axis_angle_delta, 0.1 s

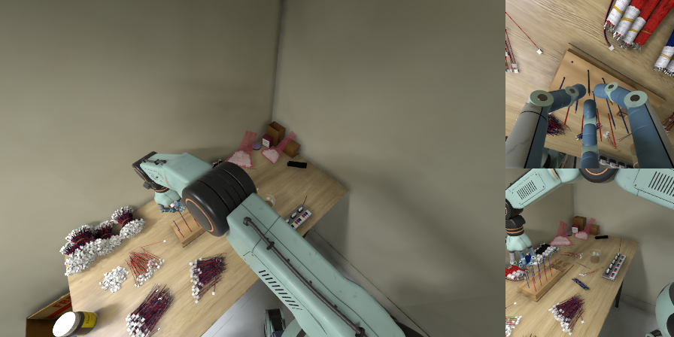R 432 498 127, 0 -1 -100, 62 -79 0, 14, tips 0 -14 146, 13 7 147, -13 8 147. Base. Camera 50 206 796, 65 -3 -76, -5 -100 0

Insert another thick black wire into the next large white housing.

position: 0.0 0.0 -1.2; rotation: 0.43 -0.90 0.03 0.1; gripper: 1.3; thumb: 0.0 0.0 0.0; index: 0.0 0.0 0.0; middle: 0.0 -0.1 -0.1
base: 0.0 0.0 0.0
